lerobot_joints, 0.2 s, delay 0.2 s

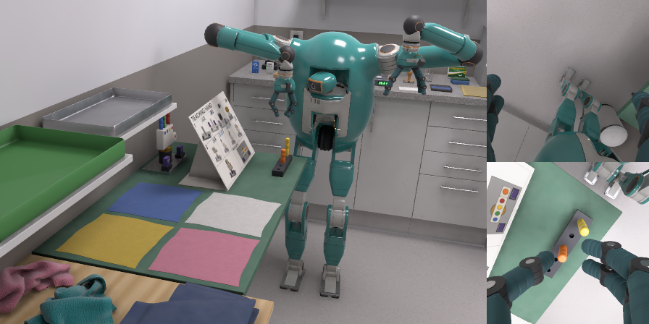R joints 102 71 -81 142 -83 79 149, 290 -161 210, 1 -1 -100, -55 83 -1, 27, tips 0 -22 146, 12 22 147, -12 22 147. L joints 79 88 -34 123 -66 109 0, 340 296 354, 0 0 -100, 50 -87 0, 126, tips 0 75 145, 12 -74 147, -12 -74 147. Torso joints 469. Base. Camera 2300 161 776, -91 -22 -36, -24 97 3
{"right_j1.pos": 102.5, "right_j2.pos": 71.0, "right_j3.pos": -81.3, "right_j4.pos": 142.1, "right_j5.pos": -83.1, "right_j6.pos": 78.8, "right_j7.pos": 148.9, "right_grip.pos": 21, "right_thumb_x.pos": 0.0, "right_thumb_y.pos": -22.3, "right_thumb_z.pos": 145.8, "right_index_x.pos": 11.5, "right_index_y.pos": 21.6, "right_index_z.pos": 146.8, "right_middle_x.pos": -11.5, "right_middle_y.pos": 21.9, "right_middle_z.pos": 147.1, "left_j1.pos": 79.4, "left_j2.pos": 88.0, "left_j3.pos": -34.0, "left_j4.pos": 122.6, "left_j5.pos": -65.9, "left_j6.pos": 109.2, "left_j7.pos": 0.4, "left_grip.pos": 100, "left_thumb_x.pos": 0.0, "left_thumb_y.pos": 75.1, "left_thumb_z.pos": 145.4, "left_index_x.pos": 11.5, "left_index_y.pos": -74.0, "left_index_z.pos": 146.6, "left_middle_x.pos": -11.5, "left_middle_y.pos": -74.0, "left_middle_z.pos": 146.6, "t1.pos": 469.4, "forward.pos": 0.0, "left.pos": 0.0, "turn_left.pos": 0.0}

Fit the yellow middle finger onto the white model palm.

{"right_j1.pos": 95.7, "right_j2.pos": 61.6, "right_j3.pos": -87.6, "right_j4.pos": 141.7, "right_j5.pos": -97.9, "right_j6.pos": 75.7, "right_j7.pos": 155.8, "right_grip.pos": 21, "right_thumb_x.pos": 0.0, "right_thumb_y.pos": -22.8, "right_thumb_z.pos": 145.7, "right_index_x.pos": 11.5, "right_index_y.pos": 22.4, "right_index_z.pos": 146.8, "right_middle_x.pos": -11.5, "right_middle_y.pos": 22.0, "right_middle_z.pos": 147.0, "left_j1.pos": 79.4, "left_j2.pos": 88.1, "left_j3.pos": -33.9, "left_j4.pos": 122.7, "left_j5.pos": -65.8, "left_j6.pos": 109.2, "left_j7.pos": 0.4, "left_grip.pos": 100, "left_thumb_x.pos": 0.0, "left_thumb_y.pos": 75.1, "left_thumb_z.pos": 145.4, "left_index_x.pos": 11.5, "left_index_y.pos": -74.0, "left_index_z.pos": 146.6, "left_middle_x.pos": -11.5, "left_middle_y.pos": -74.0, "left_middle_z.pos": 146.6, "t1.pos": 469.0, "forward.pos": 0.0, "left.pos": 0.0, "turn_left.pos": 0.0}
